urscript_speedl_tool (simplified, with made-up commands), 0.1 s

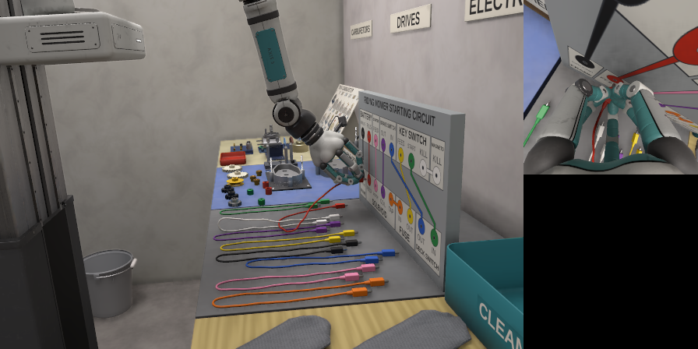R 229 319 1150, 69 73 0, -22 21 -95, 5, tips 0 -10 142, 7 -3 141, 5 7 141, -4 12 143, -11 -8 143. Base. Camera 416, -2 25 97, 100 6 0

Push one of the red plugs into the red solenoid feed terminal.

speedl(in_tool([0.004, -0.005, 0.009, 0.05, -0.02, -0.01]), a=5)
rq_move(248)
set_thumb([0.000, 0.000, 0.000])
set_index([0.000, 0.000, 0.000])
set_middle([0.000, 0.000, 0.000])
set_ring([0.000, 0.000, 0.000])
set_little([0.000, 0.000, 0.000])
set_base([0.000, 0.000, 0.00])
